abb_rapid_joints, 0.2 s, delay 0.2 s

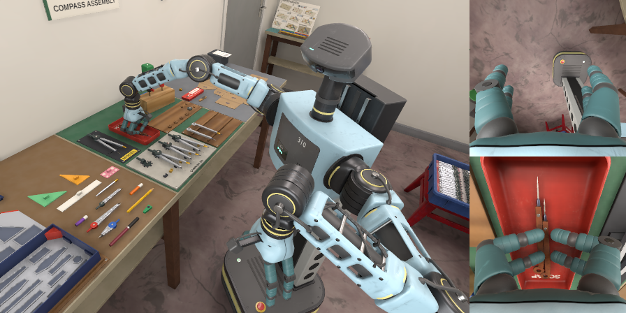R joints -66 141 -1 49 163 -61 -71, 518 -555 -3, 0 -1 -100, 74 67 0, 7, tips 19 -12 108, 19 11 108, -19 12 108, -19 -12 108. L joints 91 72 -62 121 106 -114 142, 369 290 208, 1 0 -100, 0 -100 0, 112, tips 19 66 131, 19 -66 131, -19 -66 131, -19 66 131. Torso joints 599. Base. Camera 597 520 731, -37 -69 -62, -91 39 11
T_ROB_R: MoveAbsJ [-65.7,140.5,-0.8,48.6,163.3,-61.1,-70.9], vmax, fine, tool0;
T_ROB_R: g_MoveTo 6.7;
T_ROB_R: Set_thumb [18.6,-11.6,108.0];
T_ROB_R: Set_index [18.6,11.3,107.8];
T_ROB_R: Set_middle [-18.6,11.6,108.4];
T_ROB_R: Set_ring [-18.6,-12.0,108.5];
T_ROB_L: MoveAbsJ [91.1,72.3,-61.6,120.9,106.1,-114.4,142.1], vmax, fine, tool0;
T_ROB_L: g_MoveTo 111.7;
T_ROB_L: Set_thumb [18.6,66.1,131.1];
T_ROB_L: Set_index [18.6,-66.4,131.0];
T_ROB_L: Set_middle [-18.6,-66.1,131.0];
T_ROB_L: Set_ring [-18.6,66.1,131.0];
Set_torso [598.9];
Set_base [0.0,0.0,0.0];

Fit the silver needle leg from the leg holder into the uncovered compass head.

T_ROB_R: MoveAbsJ [-65.6,140.1,-0.4,48.0,163.6,-62.1,-71.4], vmax, fine, tool0;
T_ROB_R: g_MoveTo 12.0;
T_ROB_R: Set_thumb [18.6,-13.8,108.9];
T_ROB_R: Set_index [18.6,13.7,108.8];
T_ROB_R: Set_middle [-18.6,14.1,109.4];
T_ROB_R: Set_ring [-18.6,-14.0,109.5];
T_ROB_L: Set_index [18.6,-66.1,131.0];
